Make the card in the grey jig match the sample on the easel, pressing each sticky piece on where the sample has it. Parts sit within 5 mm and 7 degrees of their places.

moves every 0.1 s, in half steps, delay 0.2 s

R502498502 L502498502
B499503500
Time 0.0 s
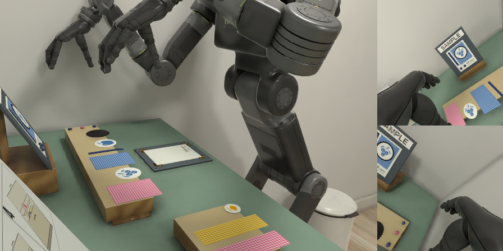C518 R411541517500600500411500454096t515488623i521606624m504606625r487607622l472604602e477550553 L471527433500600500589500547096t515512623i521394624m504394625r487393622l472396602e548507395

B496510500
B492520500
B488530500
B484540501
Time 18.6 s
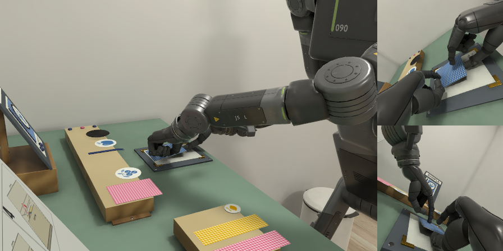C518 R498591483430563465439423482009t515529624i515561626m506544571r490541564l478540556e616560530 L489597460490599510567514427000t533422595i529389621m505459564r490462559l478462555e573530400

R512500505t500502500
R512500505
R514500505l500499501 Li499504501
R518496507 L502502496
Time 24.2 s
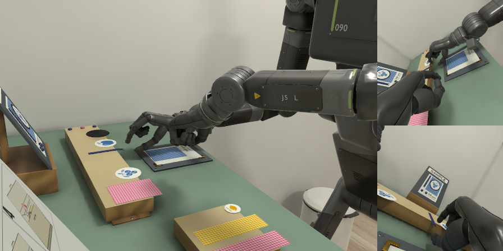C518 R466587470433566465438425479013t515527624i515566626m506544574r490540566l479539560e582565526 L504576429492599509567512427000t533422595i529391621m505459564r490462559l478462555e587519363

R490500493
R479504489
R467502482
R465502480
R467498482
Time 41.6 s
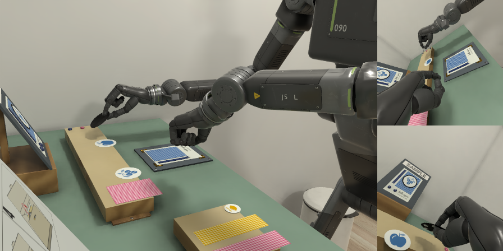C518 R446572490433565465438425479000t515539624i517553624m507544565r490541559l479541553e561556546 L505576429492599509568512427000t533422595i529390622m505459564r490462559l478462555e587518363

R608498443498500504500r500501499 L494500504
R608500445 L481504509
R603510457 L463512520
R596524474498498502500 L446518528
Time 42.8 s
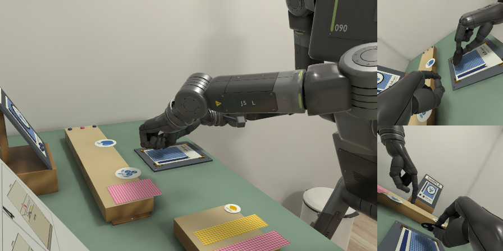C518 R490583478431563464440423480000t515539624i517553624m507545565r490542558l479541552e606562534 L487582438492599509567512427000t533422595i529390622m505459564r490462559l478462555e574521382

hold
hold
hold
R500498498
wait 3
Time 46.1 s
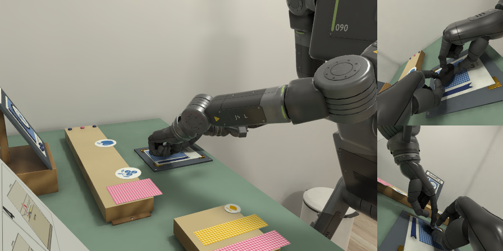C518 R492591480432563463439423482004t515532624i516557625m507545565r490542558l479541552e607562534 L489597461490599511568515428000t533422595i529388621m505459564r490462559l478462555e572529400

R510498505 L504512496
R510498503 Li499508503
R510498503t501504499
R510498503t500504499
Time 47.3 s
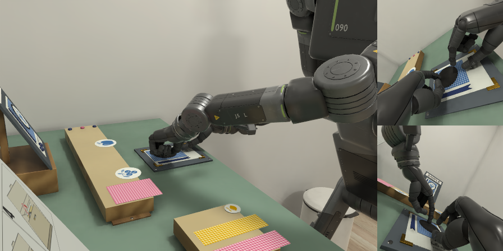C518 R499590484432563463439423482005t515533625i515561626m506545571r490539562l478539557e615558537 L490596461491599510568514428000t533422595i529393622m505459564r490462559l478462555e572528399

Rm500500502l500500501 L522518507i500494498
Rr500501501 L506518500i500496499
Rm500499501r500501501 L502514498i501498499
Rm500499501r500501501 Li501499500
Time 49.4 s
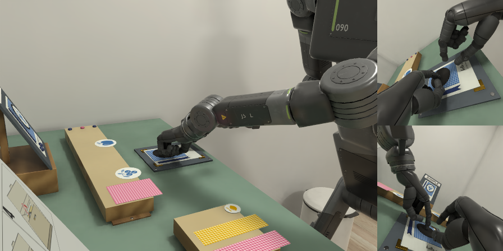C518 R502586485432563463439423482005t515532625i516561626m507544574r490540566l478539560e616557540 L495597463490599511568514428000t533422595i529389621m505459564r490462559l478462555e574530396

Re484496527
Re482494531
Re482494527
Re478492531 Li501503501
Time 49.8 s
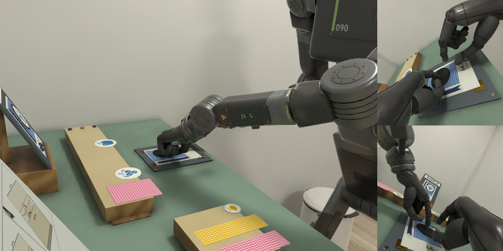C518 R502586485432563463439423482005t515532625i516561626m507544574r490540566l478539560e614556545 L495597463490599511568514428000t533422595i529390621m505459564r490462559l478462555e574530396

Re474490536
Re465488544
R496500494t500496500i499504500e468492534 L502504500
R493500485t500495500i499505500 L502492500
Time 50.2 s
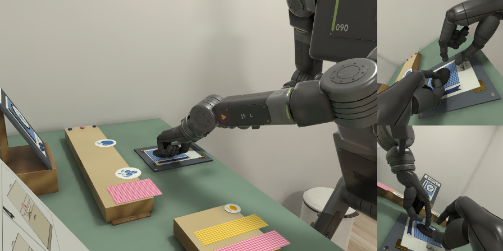C518 R502586485432563463439423482005t515532625i516561626m507544574r490540566l478539560e610554551 L495597463490599511568514428000t533422595i529390621m505459564r490462559l478462555e574530396

R488500469 L505474492e491478483
R480500447i500502500 L509454479i501502501
R473500426502500498500e487538425 L517444451i500499500
R466498412e471540422 L531456422i499498500
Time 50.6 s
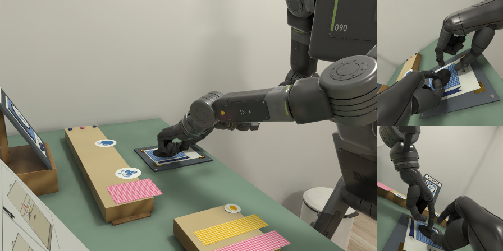C518 R500587481432563463439423483012t515528625i515566626m507544574r490540566l478539560e605555553 L495595463491599509568513427000t533422595i530392622m505459564r490462559l478462555e574528394

R464498405504500498500e455534431 L539470402
R459500401e434528441 L545476399i501500500
R457502401i499507502e415522454 L547476403i503501500
R459502401502498498500e402514461 L543476397i502500499
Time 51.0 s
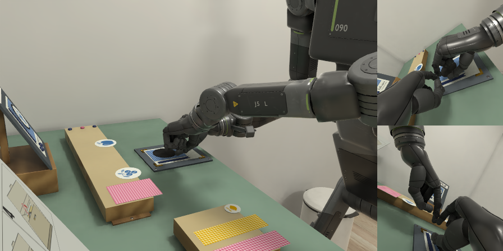C518 R494587464432564464438424481009t515528625i516561624m507544574r490540566l478539560e601562539 L501587447491599508568512428000t533422595i525390622m505459564r490462559l478462555e578524379

R464502407504498498500i500501500e410508460 L543476395
R467500418e421504459 L543476395i501500500
R476500434e436500464 L543478397
R483498455502500500500e452498475 L543478395
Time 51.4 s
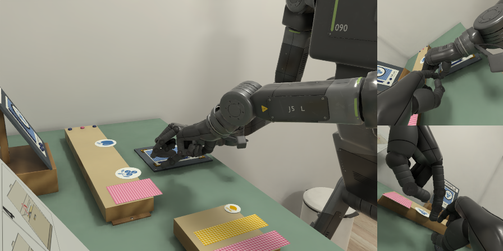C518 R485588445433565465438425480012t515528625i515566626m507544574r490540566l478539560e583565530 L509582427491599509568513427000t533422595i529390621m505459564r490462559l478462555e589520362

R492498473e469496486 L543476401
R497498490 L540480408
L533482426
L524488447
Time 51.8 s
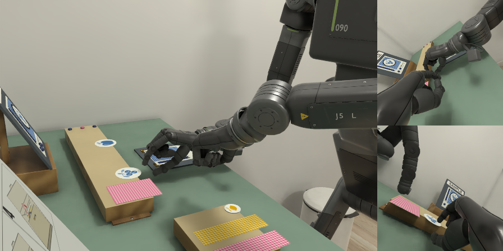C518 R482588437433565466438425479012t515527625i515566626m507544574r490540566l478539560e573565524 L518578407491599509568513427000t533422595i529390621m505459564r490462559l478462555e602516350

L514492471
L507496488
hold
hold
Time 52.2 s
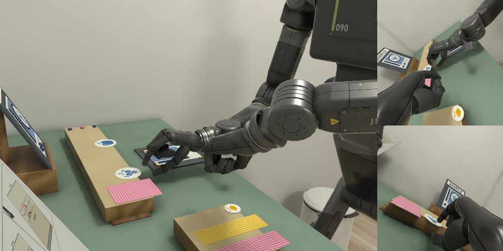C518 R482588436433566465438425479012t515527625i515566626m507544574r490540566l478539560e572565524 L522576397491599509568513427000t533422595i529390621m505459564r490462559l478462555e610514346

hold
L500498502
R502498502
R504496504 L500498502
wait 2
L500498502
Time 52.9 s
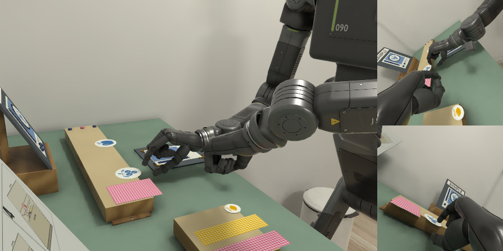C518 R482588437433566465438425479012t515527625i515566626m507544574r490540566l478539560e573565524 L522576397492599509568512427000t533422595i529390621m505459564r490462559l478462555e610514345

hold
R500500500
R490502497
R480504493500498500500
R471502486
R465502484
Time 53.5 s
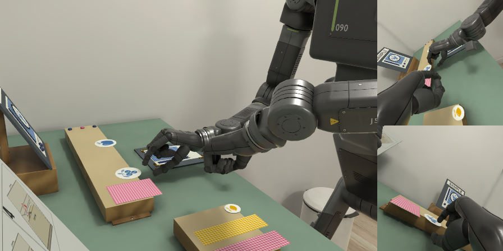C518 R482588437433566466438425479012t515527625i515566626m507544574r490540566l478539560e572565524 L522576397492599509568512427000t533422595i529390621m505459564r490462559l478462555e610514346

R467500484
R475498488e469492490 L502498502
R486496493
R494498500
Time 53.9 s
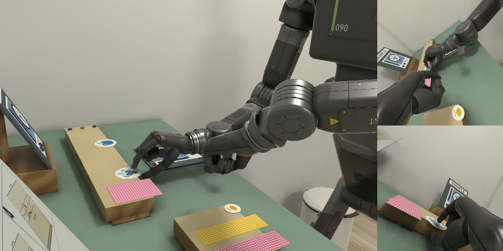C518 R475589434433566465438425478012t515527625i515566626m507544574r490540566l478539560e567564520 L521576397492599509568512427000t533422595i529390621m505459564r490462559l478462555e610514346

hold
hold
hold
Rt500506500i500494500
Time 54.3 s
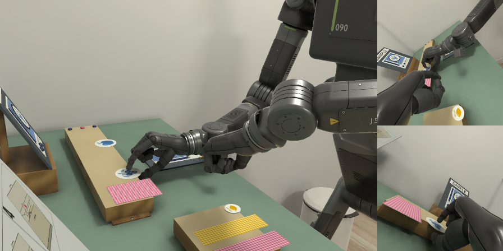C518 R473589433433566465438425478012t515527625i515566626m507544574r490540566l478539560e564563519 L522576397492599509568512427000t533422595i529390621m505459564r490462559l478462555e610514346

hold
Rt500506500i500494500
Rt500505500i501494500
Rt500505500i501494500
Ri501494500
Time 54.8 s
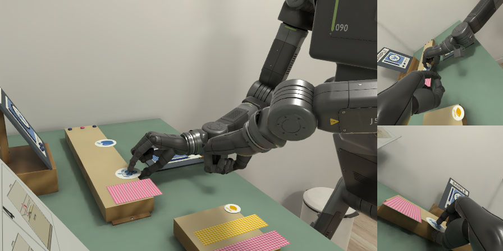C518 R473589432433566465438425478004t515533625i515561626m507544574r490540566l478539560e564563519 L522576397492599509568512427000t533422595i529390621m505459564r490462559l478462555e610514346

Rt500502499
Rt501506498i501493497m500500499r500500499l501500499
Rt501508497i501492496m500500497r500500497l501500497
hold
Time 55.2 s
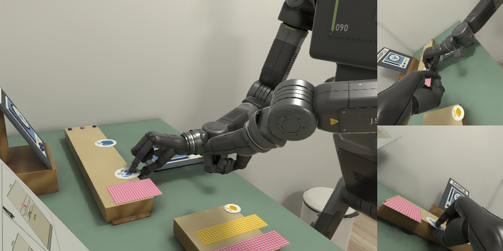C518 R473589432433566465438425478000t515536625i516557627m507544574r490540566l478539560e564563519 L522576397492599509568512427000t533422595i529390621m505459564r490462559l478462555e610514346

R500494502t500508498i501492498m500500497r500500497l500500497
R500484500m500500497r500500497
R496470498m500500497r500500497l500500498
R490456495i502491497m500500497r500500497l501501498
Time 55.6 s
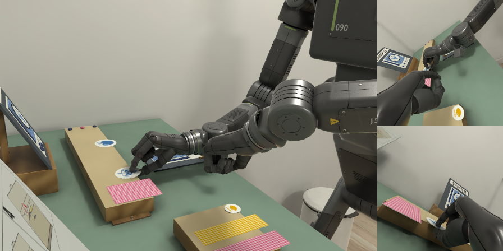C518 R473588432433565465438425478000t515539624i516556625m507544571r490540563l479539557e564563519 L522576397492599509568512427000t533422595i529390621m505459564r490462559l478462555e610514346

R488444501 L498498506
R493436516t501504499m500500497r500501498l500501498 L491500515
R505444542 L478502531
R513468577498500502500 L463504550
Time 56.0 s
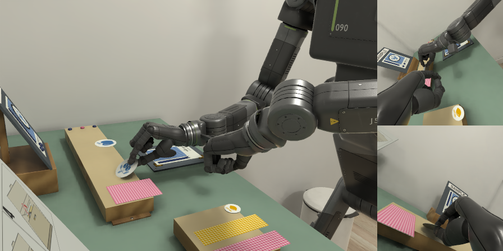C518 R472581432433566465438425478000t515541624i517552625m507544567r490540559l479540554e563563520 L521576397492599509568512427000t533422595i529390621m505459564r490462559l478462555e610514346

R519490604m500501499r499501499l500501499 L449506567e435506538
R518498613498500504500 L441506578e425506547
R521498612 L438506582e424506555
R521500610 L436508584e426510563
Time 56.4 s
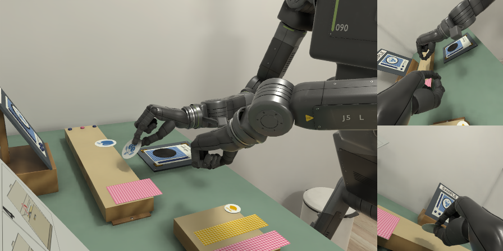C518 R473574445433565465438424479000t515541624i517552625m507544565r490541558l479541552e565561533 L515578406492599509567512427000t533422595i529390621m505459564r490462559l478462555e601516350

R525504600498500502500 L437508580
R536518589 L437510580
R547530569 L441508578
R553538550500502502500 L445506574
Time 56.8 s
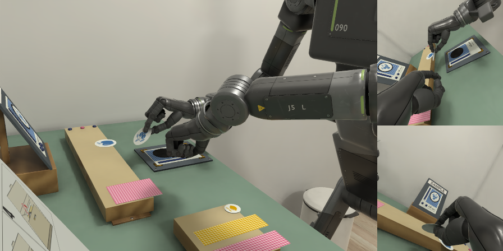C518 R477574466432564464439423479000t515541624i517552625m507545565r490542557l478541552e573557551 L502580422492599509567512427000t533422595i529390621m505459564r490462559l478462555e587517362

R548538531 L452506563
R537530517 L465504544
R524518508 L480502525
R512508503
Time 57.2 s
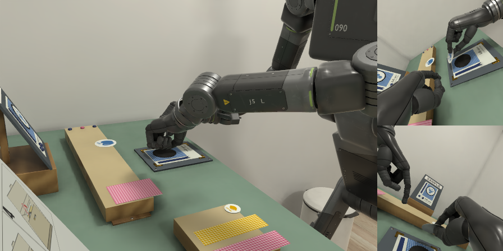C518 R486581477431563464440423480000t515541624i517552625m507545565r490542557l478541552e586555556 L490581437492599509567512427000t533422595i529390621m505459564r490462559l478462555e576520378

Rt502505498i500495498r500501500
hold
L500498498
hold
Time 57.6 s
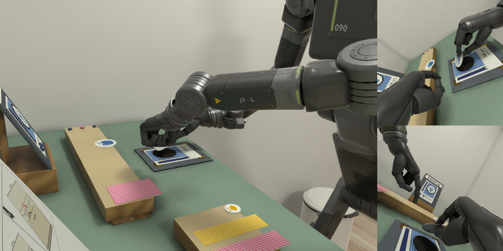C518 R489584479431563464440423480000t515541624i517552625m507545565r490542557l478541552e588554557 L488582440492599509568512427000t533422595i529390621m505459564r490462559l478462555e574520382

hold
hold
hold
L504498498
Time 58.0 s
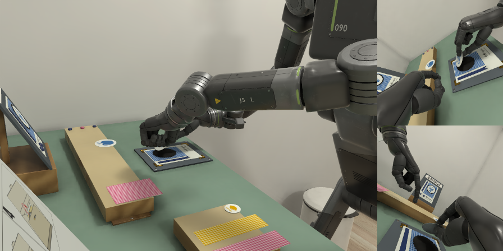C518 R489584479431563464440423480000t515541623i517552625m507545565r490542557l478541552e588554557 L487582440492599509568512427000t533422595i529390621m505459564r490462559l478462555e573520382

R502498496 L504498496
hold
hold
hold
R500506498500504500500 L503502510
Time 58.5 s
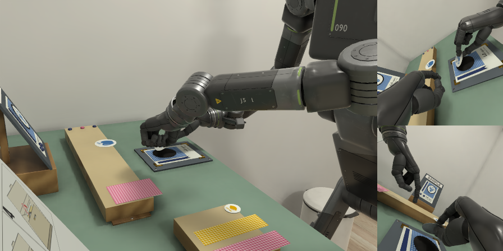C518 R489584478431563464440423480000t515541623i517552625m507545565r490542557l478541552e588555557 L488582439492599509568512427000t533422595i529390621m505459564r490462559l478462555e574520382

R500516498498508500500 L506508524e493498512
R504526498496508498500 L511520549e490502523
R508528501498506498500 L514528567
R512526505500504500500 L517536579
R512522505500502500500 L517538575
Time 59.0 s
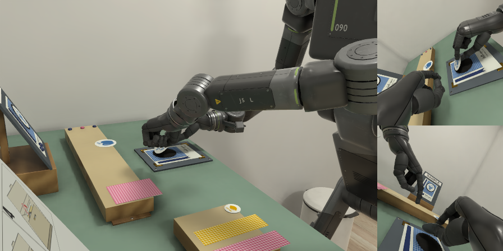C518 R489587478430563466439423484000t515541623i517552625m507545565r490542557l478541552e588556555 L488584444492599509568512427000t533422595i529390621m505459564r490462559l478462555e573520384

L512540559
R504504500 L508538537
L505534518
L502526504
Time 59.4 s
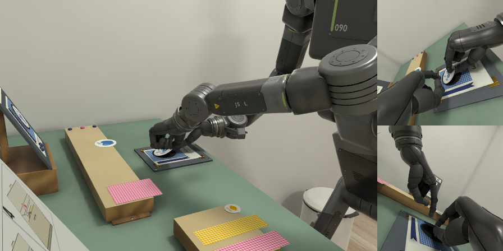C518 R491592479430563467438423485000t516540623i517553625m507545565r490542557l478541552e589556555 L491592458492599509568512427000t533422595i529390621m505459564r490462559l478462555e571524393

L502514500
hold
hold
hold
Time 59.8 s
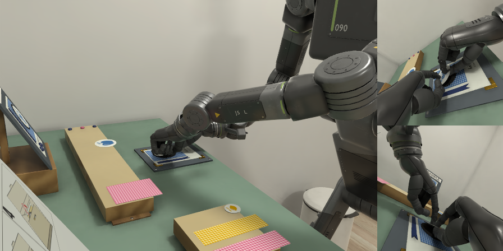C518 R491592479430563467438423485000t515540624i517552625m507545565r490542557l478541552e589556555 L491596461491599510568513428000t533422595i529388620m505459564r490462559l478462555e572527397

R500496498t501503499i501497499 L502508498i501503501
R500494498t500501500i500501500 Li501504502
R500492498t500499500
Rt500499500i499502500 L504508498i500505502
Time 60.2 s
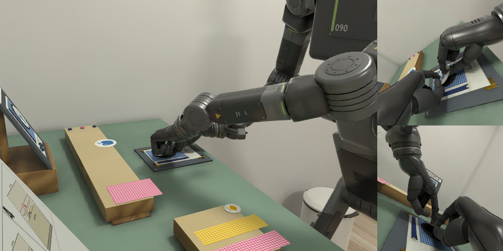C518 R491592479430563467438423485000t515539624i517552625m507545565r490542557l478541552e589556555 L491596461490599510568514428000t533422595i529388620m505459564r490462559l478462555e572527397

R500494498t500499499i499503500 L504510498
Rt501499499i500504500
R504496500t501498499i499506500m500500502r500498502l500499502 L504510498i500505502
R506496502t501498500i499506501m500501504r500498504l500500503 L504512498i500506502
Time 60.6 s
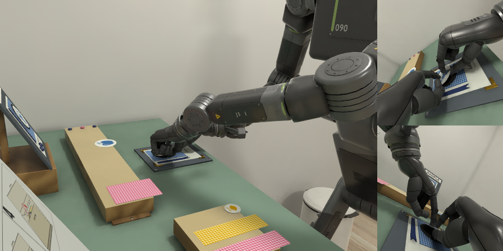C518 R491591479430563467438423485000t514535625i516554625m507545565r490542557l478541552e589556555 L491596461490599511568514428000t533422595i529388621m505459564r490462559l478462555e572527397

R510498503m500499506r500497504l500498505
R510498503t501500500m500500504r500500505l500500503
R510498503i500501500r500500504l500500502
R510498505m499500502r500501503l501500502 Li500507503
